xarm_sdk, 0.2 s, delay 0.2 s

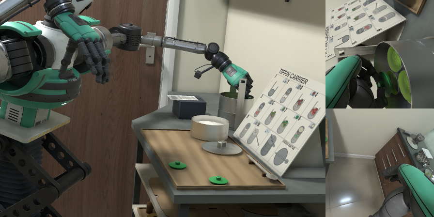R 327 -335 311, -1 0 -100, 98 -18 -1, 96, tips 15 -12 123, 21 106 124, 4 106 125, -13 107 122, -28 104 102. L 588 610 120, 57 41 -71, -54 84 5, 3, tips 18 -33 107, 18 -58 107, 6 -44 65, -10 -42 59, -22 -41 53. Base. Camera 838 -1458 535, -26 94 -23, 95 29 8
right.set_servo_cartesian([327.0, -334.7, 311.2, -179.3, -0.1, 79.6])
right.set_gripper_position(850)
right.move_thumb(15.0, -12.1, 123.1)
right.move_index(21.1, 105.7, 124.2)
right.move_middle(4.0, 106.3, 125.3)
right.move_ring(-12.5, 106.7, 121.6)
right.move_little(-28.1, 104.4, 102.2)
left.set_servo_cartesian([587.8, 610.4, 120.5, 175.9, 44.6, -150.5])
left.set_gripper_position(24)
left.move_thumb(17.5, -33.4, 106.8)
left.move_index(18.4, -57.8, 107.5)
left.move_middle(6.5, -44.3, 65.4)
left.move_ring(-9.9, -42.5, 58.7)
left.move_little(-21.7, -41.3, 53.2)
base.move(0.0, 0.0, 0.0)

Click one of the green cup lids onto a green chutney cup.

right.set_servo_cartesian([327.0, -334.8, 311.2, -179.3, -0.1, 79.6])
right.move_index(21.1, 105.6, 124.3)
right.move_ring(-12.6, 106.7, 121.6)
left.set_servo_cartesian([587.1, 609.7, 105.6, 173.8, 44.1, -152.2])
left.set_gripper_position(0)
left.move_thumb(17.6, -37.1, 105.0)
left.move_index(18.9, -54.8, 106.2)
left.move_middle(6.5, -44.3, 65.7)
left.move_ring(-9.9, -42.5, 58.6)
left.move_little(-21.4, -41.3, 53.3)
